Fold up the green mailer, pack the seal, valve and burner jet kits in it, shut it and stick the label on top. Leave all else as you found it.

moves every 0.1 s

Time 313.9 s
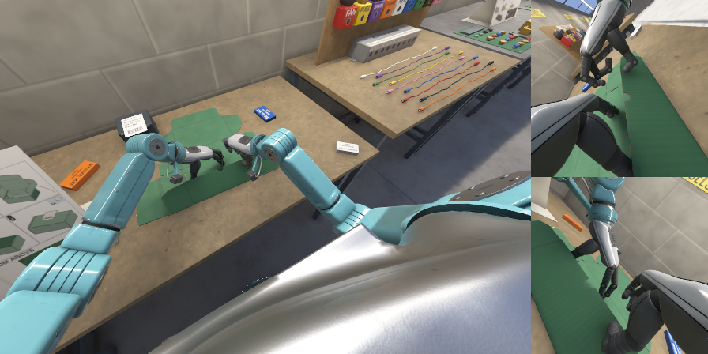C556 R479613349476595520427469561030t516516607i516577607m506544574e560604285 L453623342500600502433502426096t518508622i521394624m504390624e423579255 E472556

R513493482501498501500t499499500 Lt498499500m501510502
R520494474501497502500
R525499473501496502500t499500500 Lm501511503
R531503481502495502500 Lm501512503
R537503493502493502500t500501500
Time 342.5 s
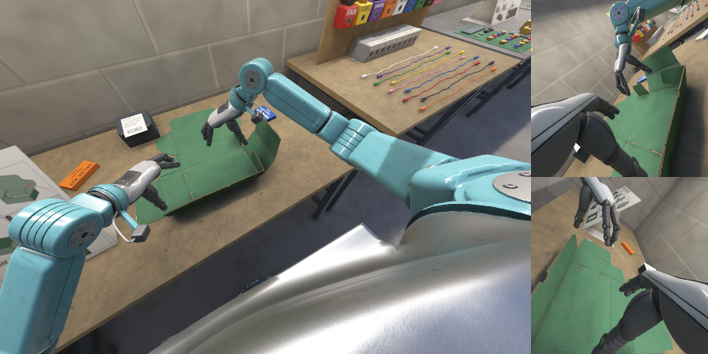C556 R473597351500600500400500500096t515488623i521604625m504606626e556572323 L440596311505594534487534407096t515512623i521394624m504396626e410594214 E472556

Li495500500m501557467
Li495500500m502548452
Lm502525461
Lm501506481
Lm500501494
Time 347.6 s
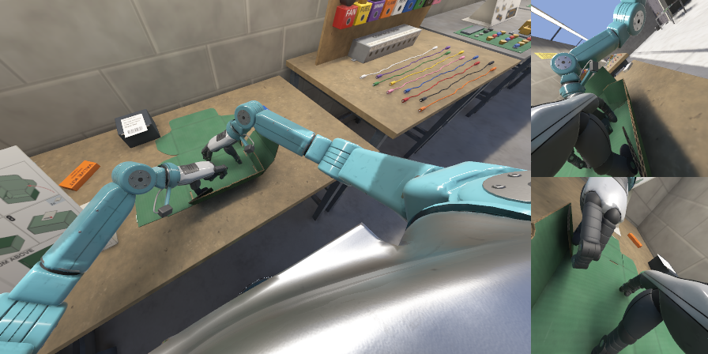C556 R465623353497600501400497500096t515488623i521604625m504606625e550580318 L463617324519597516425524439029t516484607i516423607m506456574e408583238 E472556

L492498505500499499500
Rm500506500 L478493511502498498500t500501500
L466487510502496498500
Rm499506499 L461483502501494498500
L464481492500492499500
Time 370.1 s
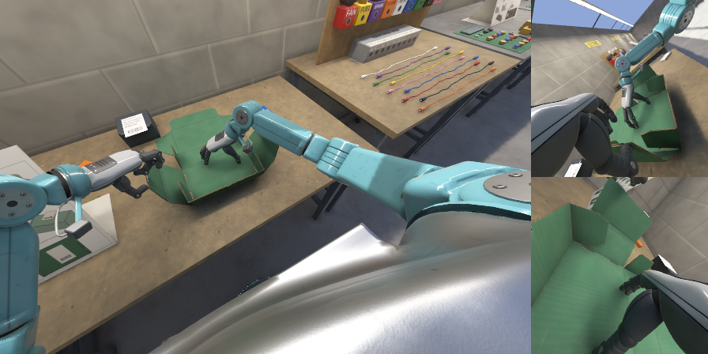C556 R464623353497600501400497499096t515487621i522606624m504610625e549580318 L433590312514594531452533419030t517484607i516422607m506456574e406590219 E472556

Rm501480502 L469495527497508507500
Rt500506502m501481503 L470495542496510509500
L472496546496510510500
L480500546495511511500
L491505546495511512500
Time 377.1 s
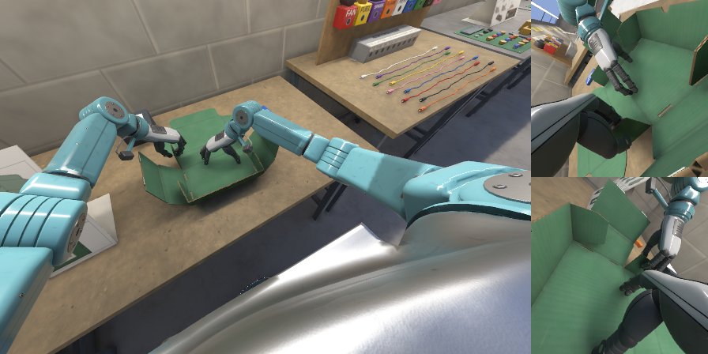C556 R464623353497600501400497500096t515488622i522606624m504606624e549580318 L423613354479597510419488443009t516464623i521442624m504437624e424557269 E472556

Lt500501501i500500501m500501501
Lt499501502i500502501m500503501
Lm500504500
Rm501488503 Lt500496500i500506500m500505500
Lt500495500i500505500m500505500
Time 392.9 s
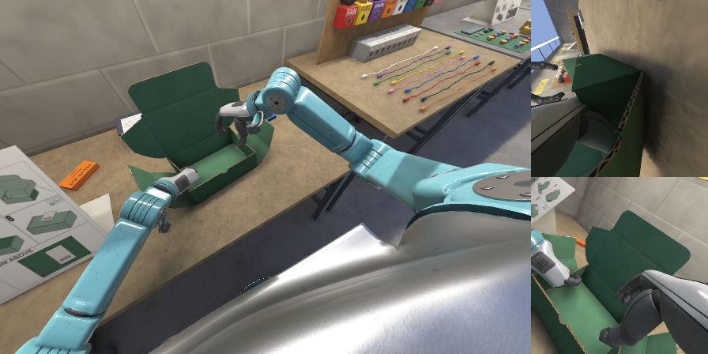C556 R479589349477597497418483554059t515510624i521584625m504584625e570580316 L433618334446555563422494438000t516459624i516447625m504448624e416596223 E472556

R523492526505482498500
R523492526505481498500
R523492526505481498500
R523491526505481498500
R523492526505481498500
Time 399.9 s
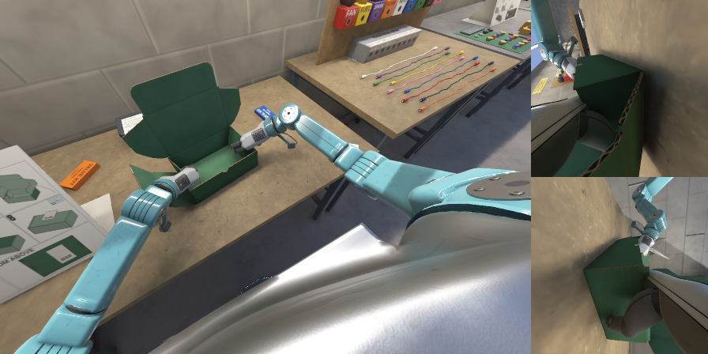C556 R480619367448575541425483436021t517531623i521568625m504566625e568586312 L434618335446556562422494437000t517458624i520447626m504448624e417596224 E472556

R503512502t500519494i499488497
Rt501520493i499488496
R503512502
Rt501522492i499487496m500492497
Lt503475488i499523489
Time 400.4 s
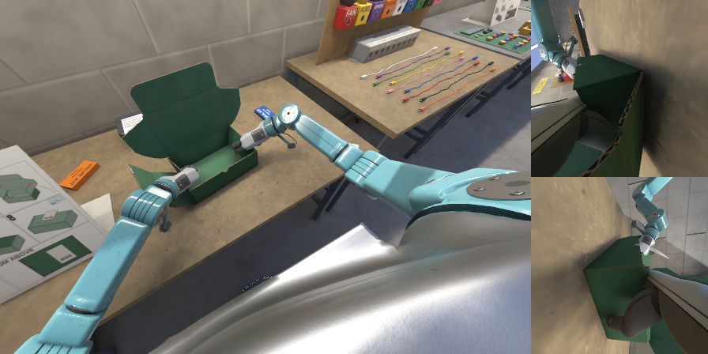C556 R481619367448575541425483436019t517532623i521566624m504565625e568585312 L434618335446556562422494437000t517458624i520447626m504448624e417596224 E472556

Rt501523491i500486496
hold
hold
Li498523488
hold
hold
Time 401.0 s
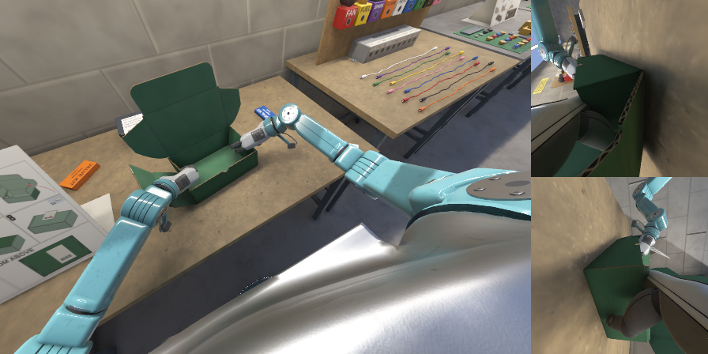C556 R481619367449575542424483437018t517532623i522565625m504565625e568585312 L434618335446556563422495437000t518459624i520447626m504448624e417596224 E472556

hold
hold
hold
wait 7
R502509501501497504500t500512496i499494498m500496498
R502506501501498503500t500499500i500500501m500499500 L499504502
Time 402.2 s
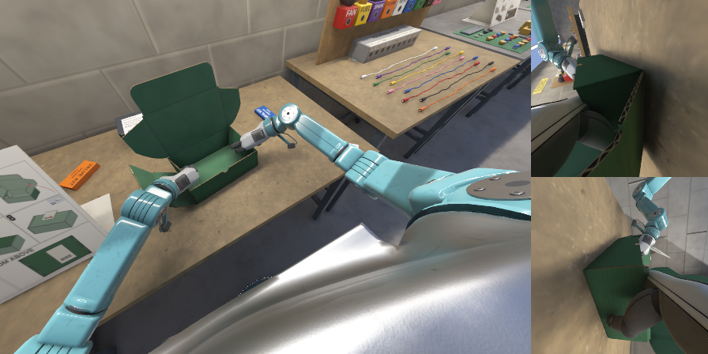C556 R481619367449576541424484437018t516532623i521566625m504565625e568585312 L434618335446556563422495438000t518459624i520447626m504448624e417596224 E472556

R501502502501499502500i500501500m500501500 L499503502
R500500502500500501500t500499500i500501500m500501500 L499502501501500501500
R500500503498500497500t500499500i500501499m500502500
R499500504496500493500t500499500
R499500505494500490500
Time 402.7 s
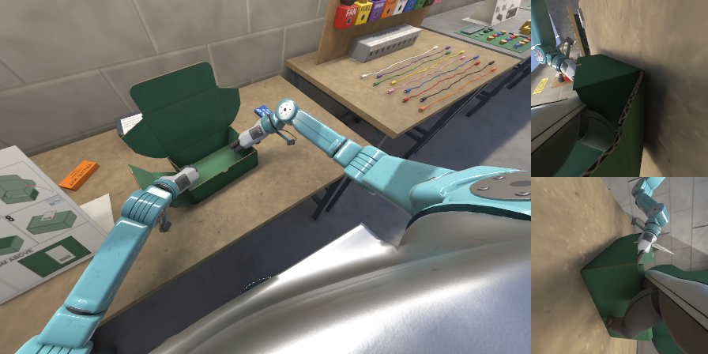C556 R481619367455580539422487438024t517530623i522570625m504569625e567583314 L433618334445556563422495437000t518459624i520447626m504448624e417596224 E472556

R499501504494501489500m500499499
R500501503496501493500i500498500
Ri500497500
Rm500498500
Rm500497500
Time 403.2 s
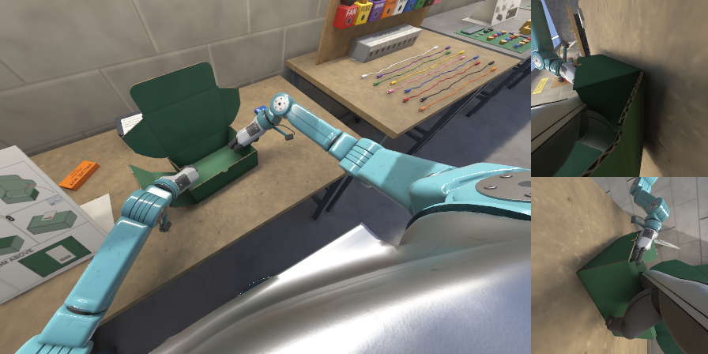C556 R481619368463586535421491439025t517530623i522570625m504569625e564580317 L434618334445556563422494437000t518459624i520447626m504448624e417596224 E472556

Ri500496499
hold
Ri500496499
Rm501497499
hold
Rt499501501i499501500m500500501
Ri499502500
Ri499502501m499501500
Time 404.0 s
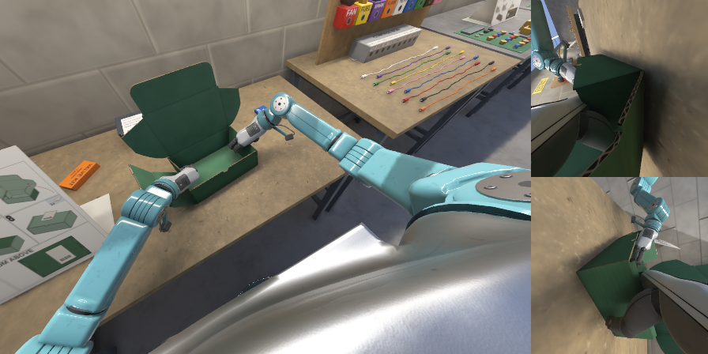C556 R481619368463586535421491439025t516530624i522570625m505569625e564580317 L434618334445556563422494437000t518459624i520447626m504448624e417596224 E472556

Rt499503501i500501501
Rt499503500i500501500
Rt500504500
Rt500505500m500499500
Rm500499500
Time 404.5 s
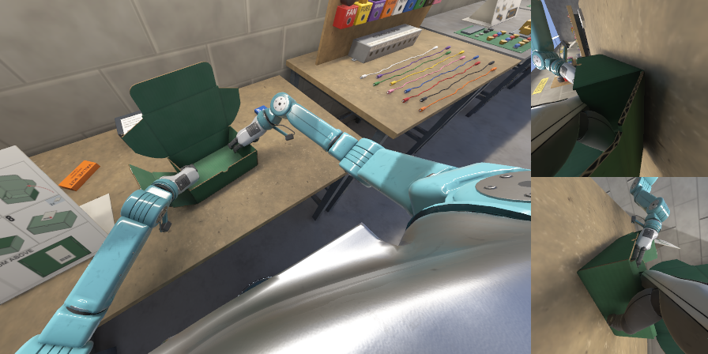C556 R481619368463586535421491440023t515534624i521573625m504571625e564580317 L434618334445556563422494437000t518459624i520447626m504448624e417596224 E472556

Rt500499500
Rt501508497i500493499m500496499
Rt502519492i499486497m500492498
Rt503526488i499482495m501490496
Ri499485496
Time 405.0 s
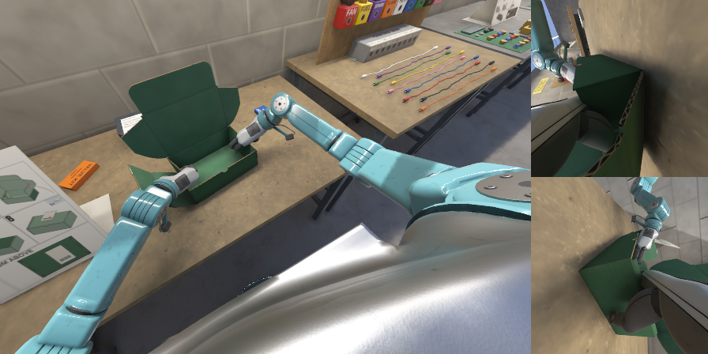C556 R481619368464586535421491440013t515540622i521567624m504568624e564580317 L433618334445556563422494437000t518459624i520447626m504448624e417596223 E472556

Ri500486496m500491497
Rt503521491m500492498
R499500500 Lt501474488i499522489m501506497
R499500500501500502500
R500500500504500505500
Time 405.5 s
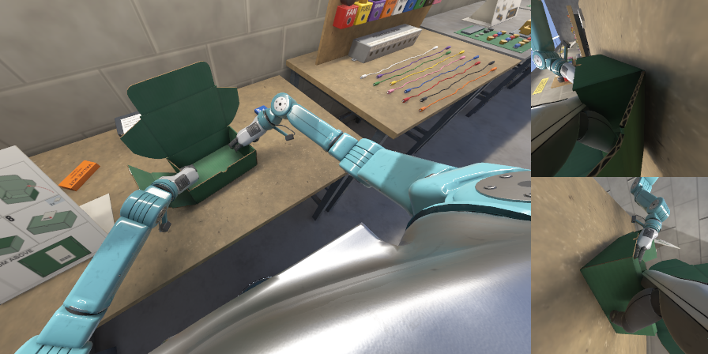C556 R481619368462585536421490440011t515541622i522566624m504567624e564580317 L433618334445555563422495437000t518459624i520447626m505448624e417596223 E472556

R501501499506498508500
R502501499507497511500 Lm500505497
R502501499506496513500
R502504500504495511500
R503507500503495508500i499491497m500495498
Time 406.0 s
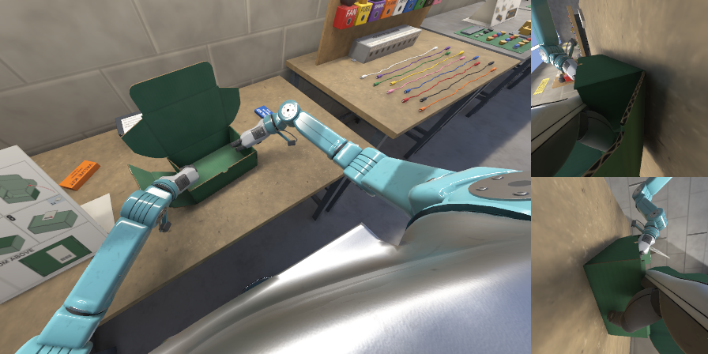C556 R481618368448575540426483435011t519538624i522563624m505564624e567584313 L433617335445555563422495437000t518459624i520447626m504448624e417596224 E472556

R503510500t500524488
R503511501502497505500t499525488
R503512500t500525489i499491497
R504513500
R504513500 L500503502
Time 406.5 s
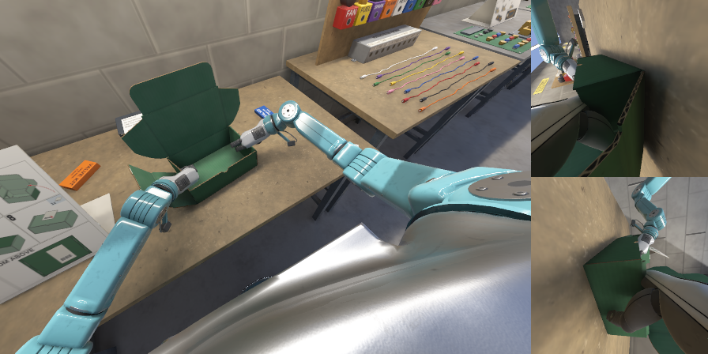C556 R481619369448575540425483436011t519538624i521563624m505564624e567585313 L434618335446555563422495437000t518459624i520447626m504448624e417596224 E472556

R504513500i499491497
R504513500503496505500
hold
R504513500
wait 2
R503514500506496502500t499522490i500492497m500497498e503504496
R503516499509496499500t499521491i500493498m500497499e504503497
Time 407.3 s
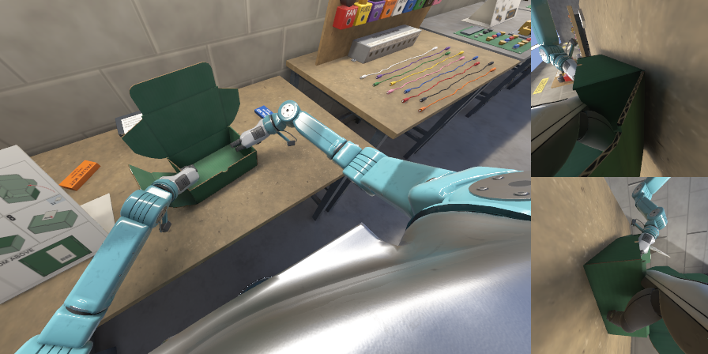C556 R481619369450576541425485436010t519538623i521562623m505564623e567584314 L434618335446556563422495437000t518459624i520447626m504448624e417596224 E472556

R503518499510495498500t499519491i500495498m500498499
R502519498509495497500t499517493
R501520497509496496500i499498499
R501521497509496497500t499517494i499496499m500499500
R501519497505497502500t500516494
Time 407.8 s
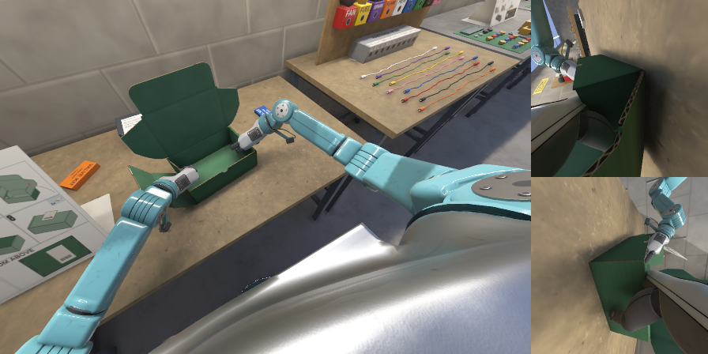C556 R481620369458577548425501434005t518542622i520561623m505562623e567582316 L433618335445555563422495437000t518459624i520447626m504448624e417596224 E472556

R502517498500497508500
R502516499498498511500
R502515499498498511500t500516493
R502514499500497509500
hold
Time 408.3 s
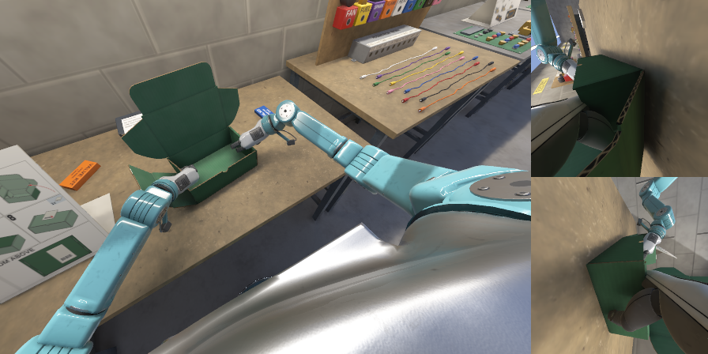C556 R481619369453576544424490435006t517539624i520560623m505562623e568583315 L433618335445555563422495437000t518459624i520447626m504448624e417596224 E472556

hold
R503517500
R503519499
R503521499
R503523499
R503524499
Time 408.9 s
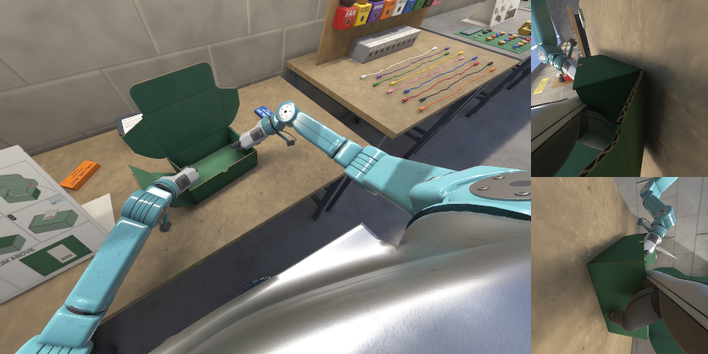C556 R481619369452576545424490435006t518539623i520560623m505562623e568584315 L433618335445555563422495437000t518459624i520447626m504448624e417596225 E472556

hold
R503524499
hold
hold
R503520499t500523490i500494498m500497500
R503516499t500524489i500493498m500497499
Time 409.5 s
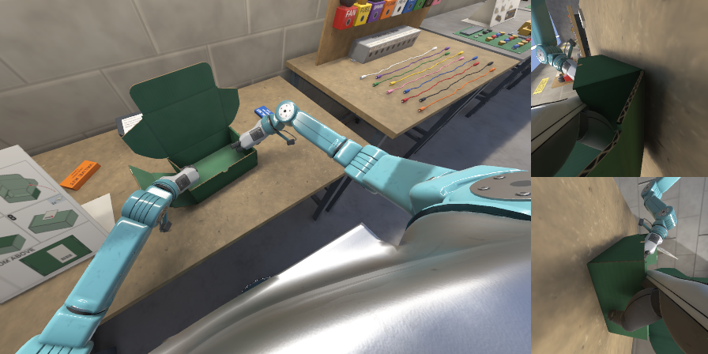C556 R481619369453576545425492435006t518540623i520559623m505561623e568583315 L434618335445555563422495437000t518459624i520447626m504448624e417596225 E472556

R503512499
R502508499t501524489
R502507499i500493497
hold
hold
hold
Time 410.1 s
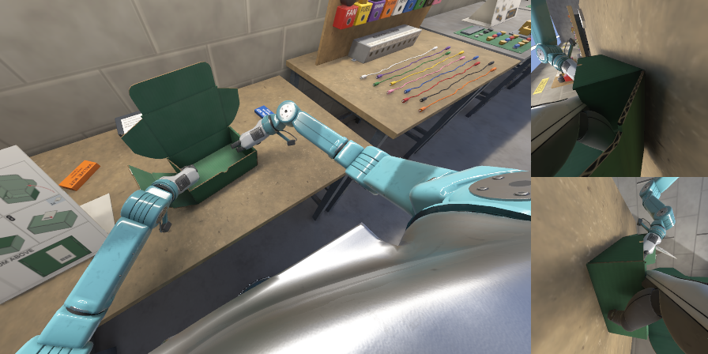C556 R481619369452576545424490435005t518540624i521559623m505561623e568584314 L434618334446555563422495437000t518459624i520447626m504448624e417596224 E472556

hold
R502511499t500525488
R502513499 Lt502473487m500505498
R502516499
R502518499
hold
R502518499
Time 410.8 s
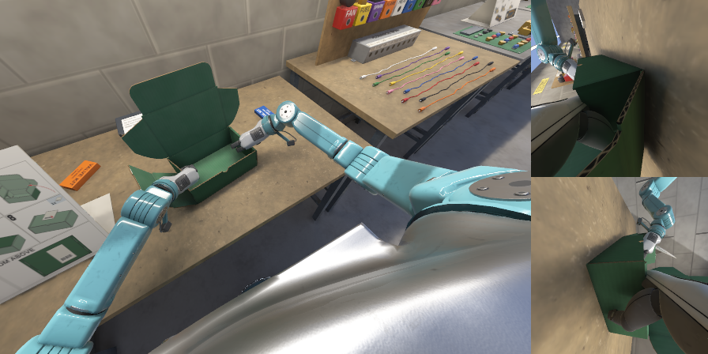C556 R481619369452576544424490436005t518540623i521559623m505561623e568584314 L434618335445555563422495437000t518459624i520447626m504448624e417596224 E472556

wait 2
R502519499t501522490i500495498
R502521499t500521491i500496499m500499500
R502522499t500520491 Lm501506497
R502523499t500519492i500497499
Rm500499500
hold
Rt500518493 Lm500505497
hold
Ri499498499
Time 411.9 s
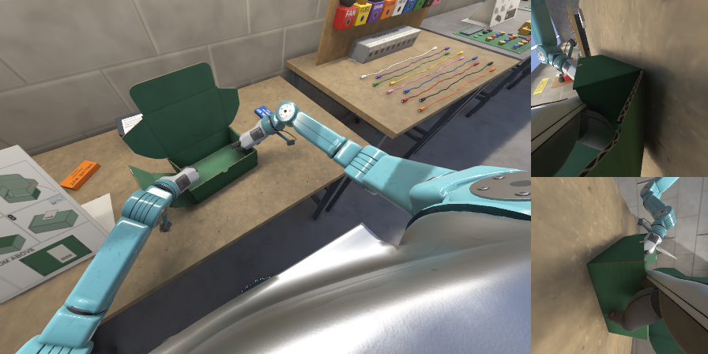C556 R481619369452576544425491435006t518539624i520559623m505561623e567583315 L434618335445555563422495437000t518459624i520447626m505448624e417596225 E472556

hold
Rm500500499
R503524499
hold
R503525499
R503526499
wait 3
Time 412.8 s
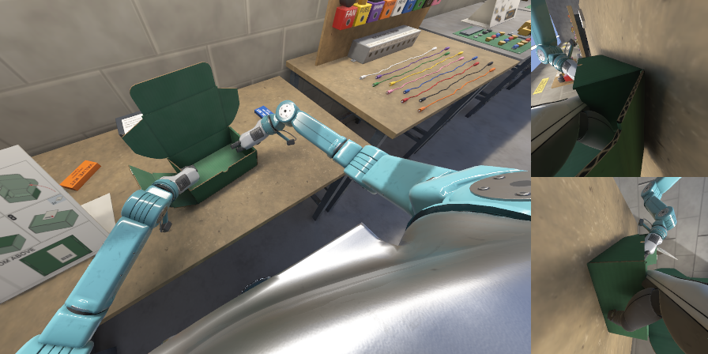C556 R481619370452576545425492434006t518539624i520560623m505561623e567583315 L434618335445555563422495437000t518459624i520447626m505448624e417596225 E472556

R503527499
hold
hold
R502520499500498504500t500509497i500499500
R501512500500499503500t501500500i500501500 L499503503499500500500
R500505501500499503500t501499500m500501500 L499503502
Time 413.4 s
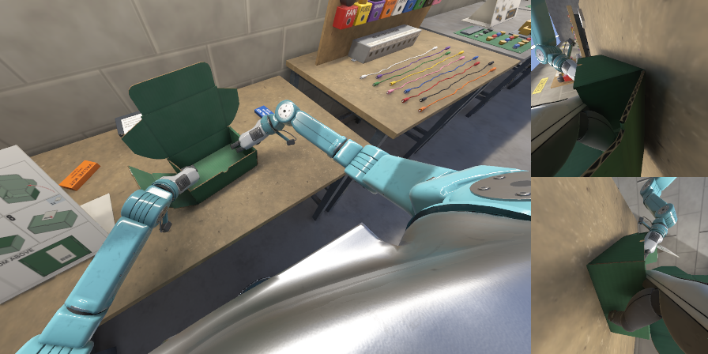C556 R481620369455577544424492436007t517539624i520561623m504561623e568583314 L434617334445556562423494437000t518459624i520447626m505448624e417596224 E472556

R500499502502498502500t501498500i500501500m500502500
R499498501498499499500t501498500i500502500m500503500 L499502501
R499499500494501496500t500498500i500503500m500503500
R498500499491502494500t499490500i500508501m500506501 L500501500500500500500
R499500499491502494500t498490500i500508502m500505502
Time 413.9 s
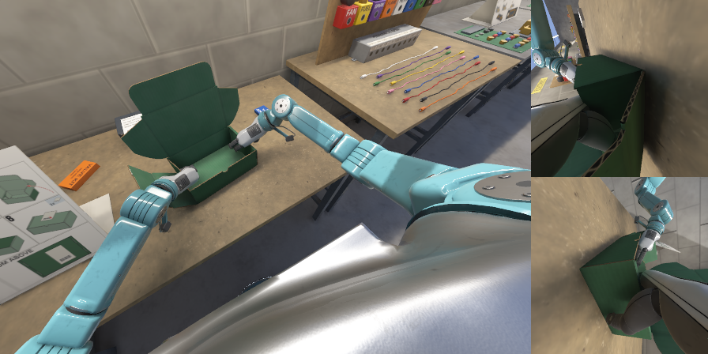C556 R480619368461584537422491438020t517532624i520567624m504567623e565581316 L434618334445556562423494437000t518459624i520447626m505448624e417596224 E472556

R499501500494501496500t498491501i501505502m500503502
R500501500i501501501
Rt499498500i501498500
Ri500499500
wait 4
Rt500502500i500498500m500498500
Rt500504500i500496500m500496500
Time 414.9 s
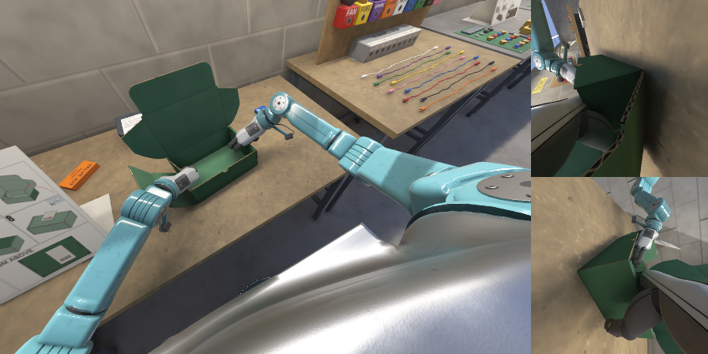C556 R481619368463586535422491439028t516525624i521569625m504569625e564580318 L434618334445556562423494437000t518459624i520447626m505448624e417596224 E472556

Ri500496500
Rt499504500i500496500m500496500
Rt499503500i500496500m500496500
Rt500503500i500496500m500496500
Rt500503500i500496500m500496500
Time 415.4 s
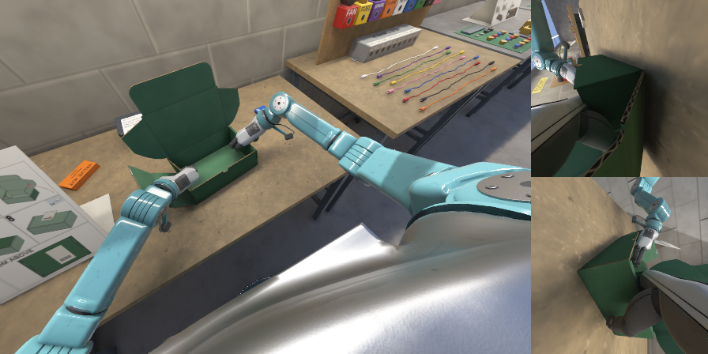C556 R481619368463586535422491439016t515531624i521562625m504562625e564580318 L434618334445556562423494437000t518459624i520447626m505448624e417596224 E472556

Rt500504500i500496500m500496500
Rt500504500i500496500m500496500
Rt500504500i500495500m500496500
Rt500504500i500495500m500501500
Rt500501500i500499500m500499500
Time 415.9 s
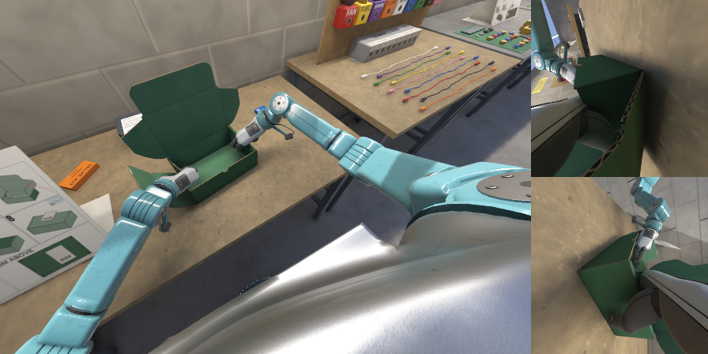C556 R480619368463586535422491439007t515535625i521556626m504558625e564580318 L434618334445556562423494437000t518459624i520447626m505448624e417596224 E472556

Rt501511496i499494497m500496498
Rt502521492i499487494m500492497
Rt503527488i499483492m500491496
Rm500491496
Ri498483492m500490496
R499500501500501500500
Lt503473487
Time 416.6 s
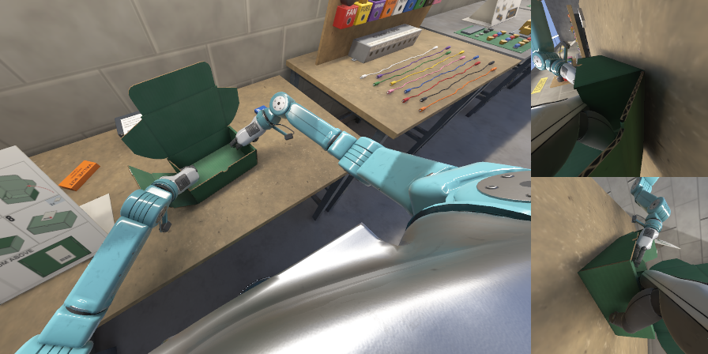C556 R480619368463586535421491439004t513537624i516555624m503557625e564580317 L434618334445556562423494437000t518459624i520447626m505448624e417596224 E472556

R500500500502500503500
R501501500505499507500
R502501499507498511500 L500501500
R502501499507497513500
R502502500505496511500
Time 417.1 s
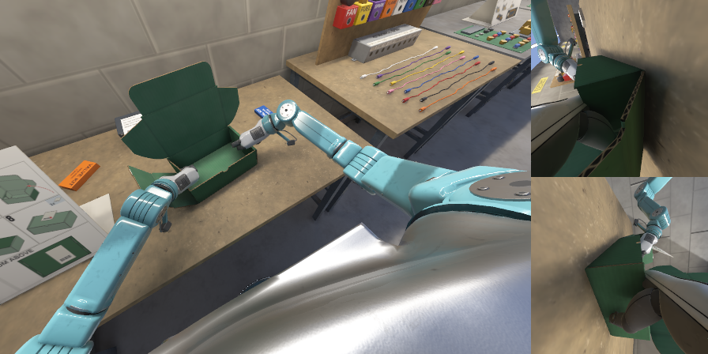C556 R480619368450576541425485435004t513537624i516555624m503557626e567584314 L434617334445556562423494437000t518459624i520447626m505448624e417596224 E472556

R502504501502495509500
R502505501
R502508501 L499503501
hold
R502509501
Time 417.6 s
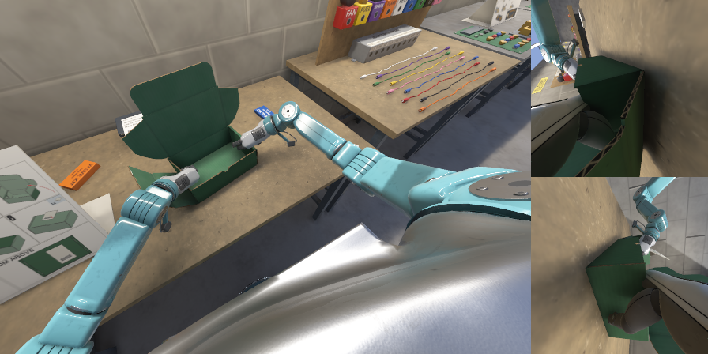C556 R480619368447575540427483434004t514535624i517554624m503556625e567584314 L434618334445556562423494437000t518459624i520447626m505448624e417596224 E472556

R502510501
hold
hold
R503510501
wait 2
R502510501502498503500 L499499502t501486495i500511496m500502499
R502511501501498501500 L499496502t499500500i500501500m500501500
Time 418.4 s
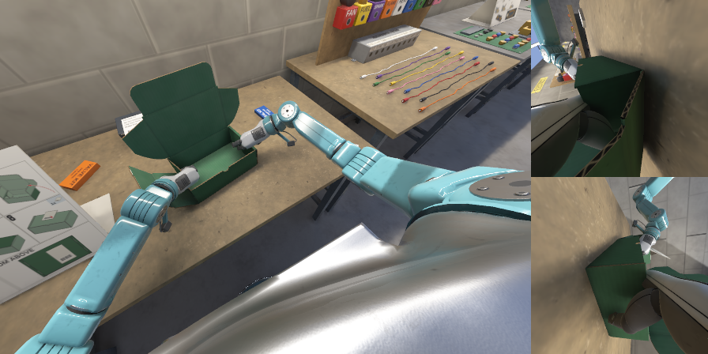C556 R480620369448576540426483435004t514536624i517554624m503556625e566584314 L434617334445557562423494437000t519459624i521446626m505448624e417596224 E472556

R501511501500498500500 L499495501t500501500i500499500m500499500
R500511501500499499500 L499493501t500501500i499499500m500499500
R499512501500500498500 L500483500t500501499i499498499m500498499
R499512501499500497500 L502470499t500502499i499498499m500497499
L503457497t498509500i500490500m500491501
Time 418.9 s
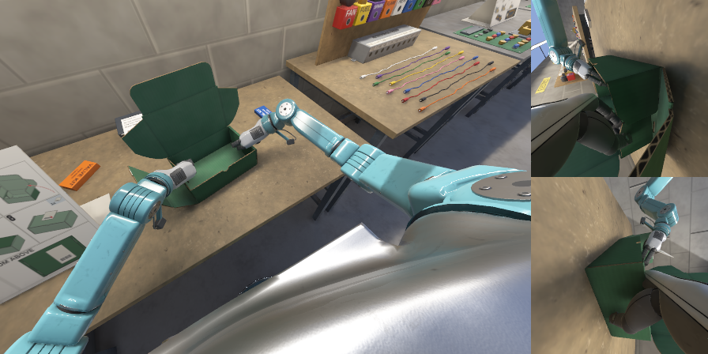C556 R480620369452579538425486435004t513537624i516555624m503556625e565583315 L434607334445556562423494437004t519463624i520443625m505444624e415595226 E472556

L503450496499499498500t497515500i501486500m500486501
L498451491497496493500t497518501i501483500m500483501
L493459486496494489500t498518500i501483499m500483500
L488472484494492486500t499515500i500485500m499484500
L486484484493490484500i500490500
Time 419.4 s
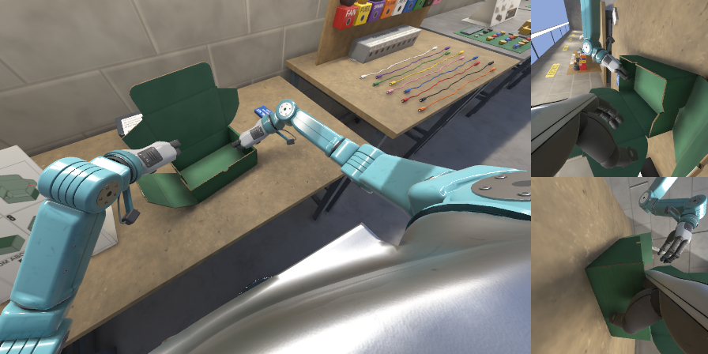C556 R480620369451578539425486435004t513537624i516555624m503556625e565583315 L432587326450569553429503430053t515487624i521418625m504419625e410590231 E472556

L486491484493490483500
L485495484494490484500t500502500m500498500
L485496485494490484500
L485496485493491484500
L485496484493491484500
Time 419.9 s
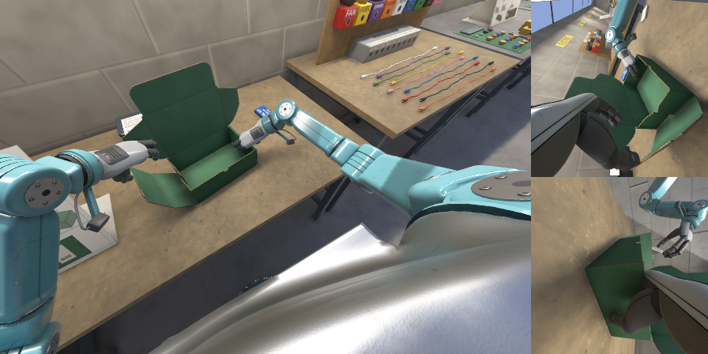C556 R480620369451578539425486435004t513537624i516555624m503556625e565583315 L425584316466586537444513418060t515491624i521416625m504416625e408589228 E472556

L484496484493490484500
L484497484493490484500
L484497485493490484500
L484499484494490484500
L483503482495489485500
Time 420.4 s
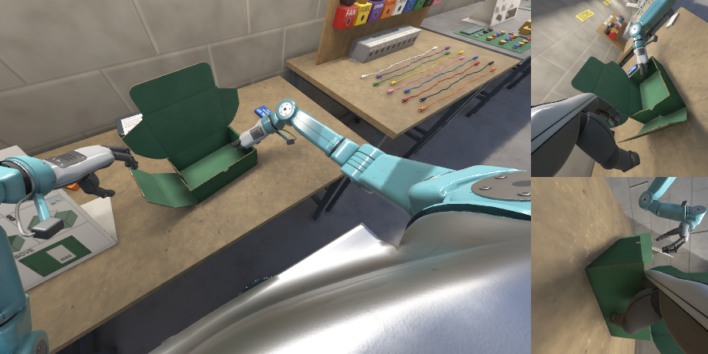C556 R480620369451578539425486435004t513537624i516555624m503556625e565583315 L418583306488597522465517408060t515491624i521416625m504416625e406589225 E472556

L481512477498487486500e505512475
L480521475500486488500e511518464
L482533477504485491500
L486543482508486494500
L496550494512491496500
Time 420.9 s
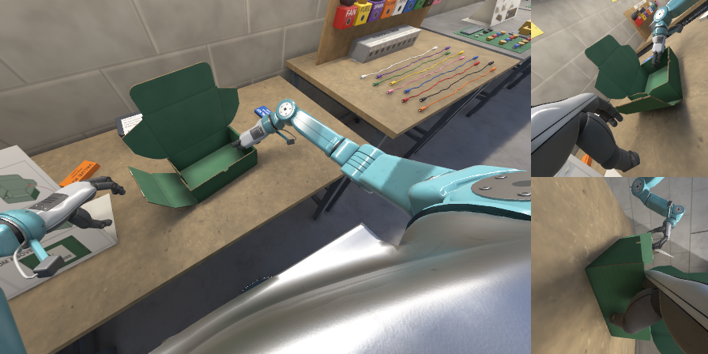C556 R480620369451578539425486435004t513537624i516555624m503556625e565583315 L410598295500596529492528404060t515491624i521416625m504416625e415599204 E472556

L506550508514496497500
L514541522512500498500
L518527529508503498500e523509508
L517505527503508499500
L514487522498511500500
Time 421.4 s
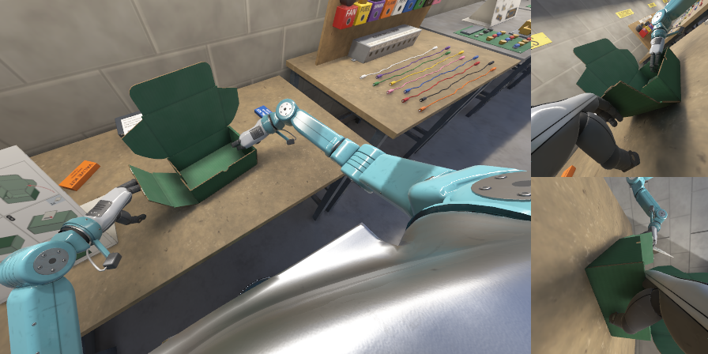C556 R480620369451578539425486435004t513537624i516555624m503556625e565583315 L417611305505590542490543410060t515491624i521416625m504416625e428604200 E472556

L512479518495512502500
L514479518493511503500
L515481519493512505500
L515483521493513506500
L516485522493514506500
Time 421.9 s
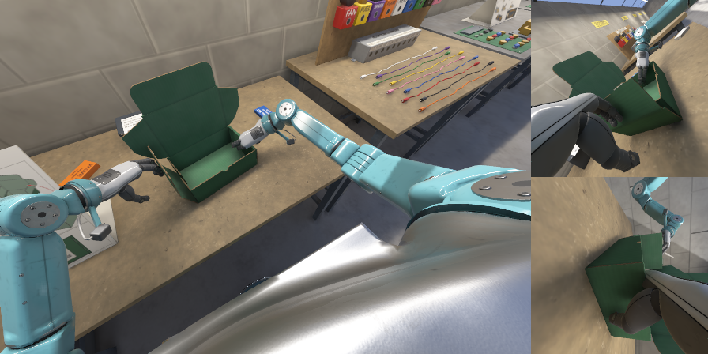C556 R480620369451578539425486435004t513537624i516555624m503556625e565583315 L425600315506595530465530411060t515491624i521416625m504416625e418599217 E472556

L518487523493513506500
L520490525493513507500i501500500
L519493524494513507500
L512497516496508504500
Li500498500
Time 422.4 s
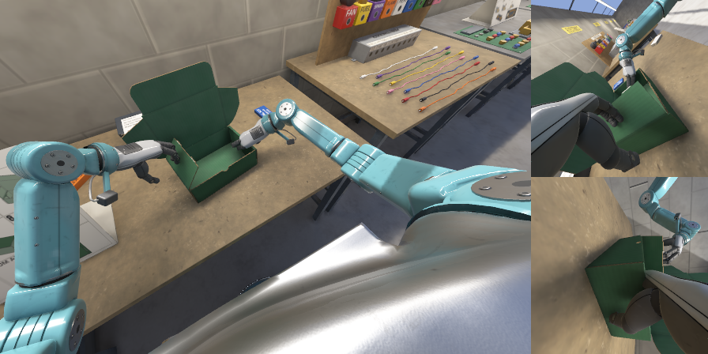C556 R480620369451578539425486435004t513537624i516555624m503556625e565583315 L433596324500598519446516418059t515491624i521418625m504416625e415590236 E472556

hold
Li500497500
L500501502500500500500i500497500
L502503506500503502500
L505505512500509505500i500496500
L508508514501509507500
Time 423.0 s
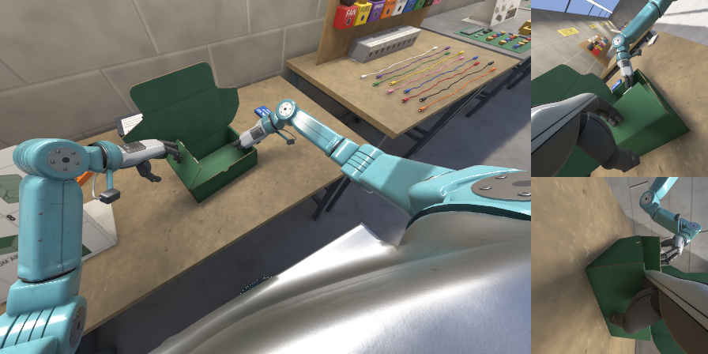C556 R480620369451578539425486435004t513537624i516555624m503556625e565583315 L434597326498598519441515421059t515491624i521417625m504416625e415588238 E472556

L509511512503505507500
L508515508505502505500i500496500
L506518506505500505500i500496500
L504520504505500505500
L503519503505500505500
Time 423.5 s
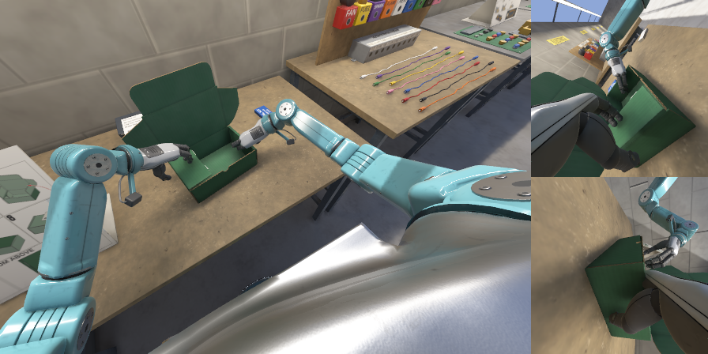C556 R480620369451578539425486435004t513537624i516555624m503556625e565583315 L438603330489596527436514425061t515491624i521414625m504416625e417591237 E472556

L500519501505500505500i501499500e508511487
L498518500505500505500
L498517501504502505500t500495500i500505500m500505500
L498515502501506506500i500501500
L498515503500506507500t500490500m500506500
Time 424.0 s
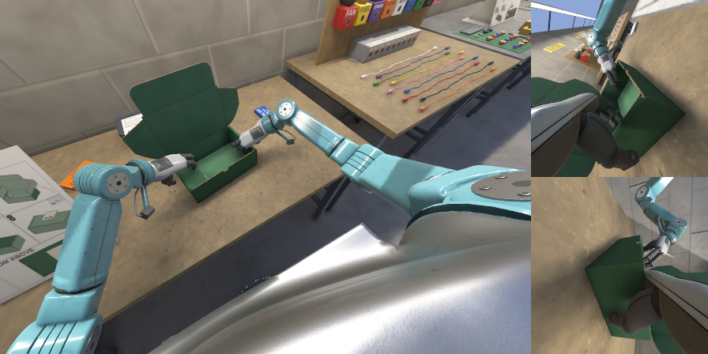C556 R480620369451578539425486435004t513537624i516555624m503556625e565583315 L437611330482592535433515427057t515488624i521415625m504418625e419594232 E472556

L499514502500503506500t500496500m500499500
L500512501501500505500t500493500i500499500
L499511501501499504500t500497500
L499510501500499503500t500492500
L498509500500499503500t500499500i500503500m500501500
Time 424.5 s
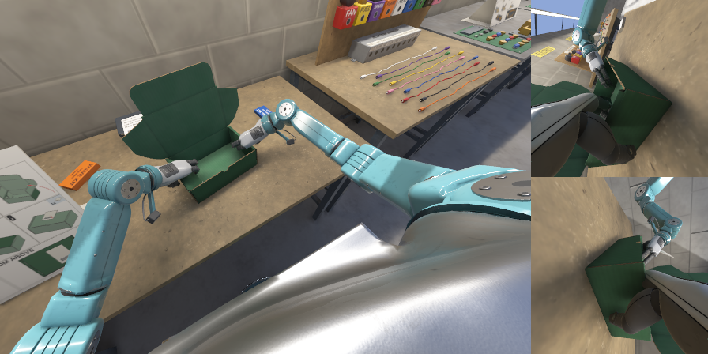C556 R480620369451578539425486435004t513537624i516555624m503556625e565583315 L437617330475589537429509430048t515479624i521413625m504418625e420595230 E472556

L499508500500499503500t500497499i500505500m500503500
L498508500500500502500i500505500
L498507500501500501500t500497499i500505500m500504500
L497506500t500497500i500504500
L497504500i500504500m500503500
